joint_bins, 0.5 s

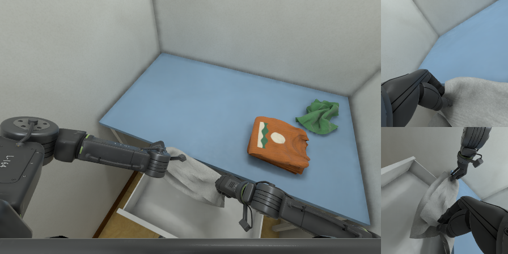R joints -5 53 -50 131 12 -45 15, 290 -113 867, 10 0 -99, 62 78 6, 0, tips 13 31 105, 18 42 106, 3 44 106, -10 38 102, -23 40 92. L joints 66 33 -116 112 15 -81 125, 433 109 866, 7 -5 -100, -94 -33 -4, 1, tips 12 -29 106, 14 -43 105, 4 -42 107, -11 -39 103, -23 -40 91. Torso joints 839. Base. Head 0 54. Camera 126 0 1499, 58 0 -82, 0 -100 0

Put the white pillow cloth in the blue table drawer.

124 154 120 108 139 175 112 0 128 128 128 128 128 128 128 128 128 128 128 128 128 128 128 171 49 37 122 165 130 243 0 128 128 128 128 128 128 128 128 128 128 128 128 128 128 128 128 128 128 128 128 128
